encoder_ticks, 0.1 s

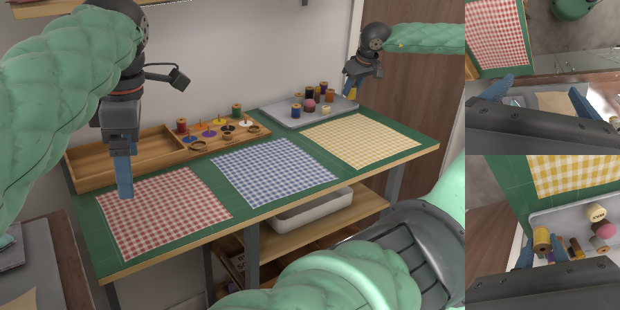R joints 112 66 -105 114 -96 77 -130, 752 -380 59, 34 0 -94, 1 100 0, 31. L joints 36 120 -6 135 126 -95 104, 378 468 253, 3 8 -100, -94 34 0, 110. Torso joints 513. Base. Camera -142 564 574, 75 -40 -52, -49 -87 -4
3320,2798,848,3348,961,2922,567,31,2457,3418,1975,3580,3480,966,3236,110,513,0,0,2048

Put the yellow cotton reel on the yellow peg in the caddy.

3345,2784,853,3340,986,2943,567,28,2458,3417,1974,3581,3478,967,3237,110,514,0,0,2048
